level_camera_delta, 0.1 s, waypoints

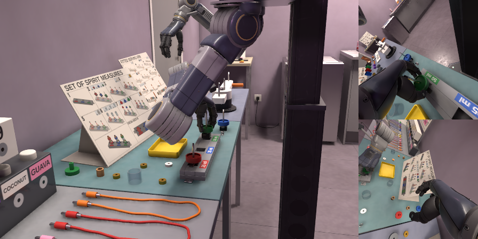R -29 133 1444, 0 100 0, -71 0 -71, 54, tips 15 12 124, 24 81 126, 6 81 126, -10 41 66, -22 39 60. L 84 373 1162, 0 100 0, -63 0 -77, 41, tips 15 -18 124, 24 -74 125, 7 -74 125, -10 -42 56, -22 -41 51. Base. Camera 447, -1 28 96, 100 4 0

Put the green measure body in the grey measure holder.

R500500501500500500501t500500500i501500500m500500500r500500499l500500500 L501504500500500500485t501483497i499510498m500508498r500500500l501500501 B501499500
